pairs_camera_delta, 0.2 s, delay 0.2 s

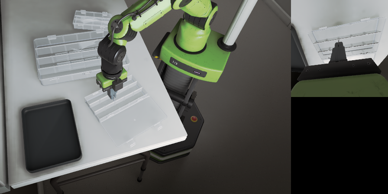R -125 -10 909, -11 57 82, 80 -44 41, 0. Camera 802, 12 -57 -82

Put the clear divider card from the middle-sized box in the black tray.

position x=+3 y=-15 z=-23 grip=-1
